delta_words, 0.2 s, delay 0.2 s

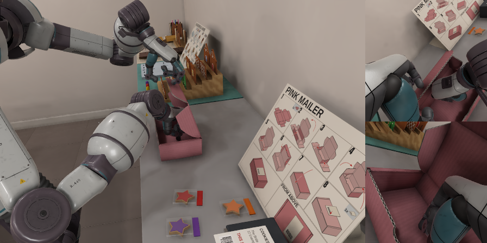R -52 552 972, 11 99 11, 70 -16 70, 0, tips 30 54 100, 28 47 148, 9 54 93. L -97 342 1005, -12 99 3, -96 -12 26, 28, tips 24 -26 133, 24 -95 136, 8 -54 93. Base. Camera 571, -4 45 89, 100 9 0

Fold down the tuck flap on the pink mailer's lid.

R down 17 near 2 tipnear 1 tipleft 2t500501500i499500500m499501501 L right 27 up 24 away 3 tipleft 1 close 4t499501500i502509498m500500500 B500500500
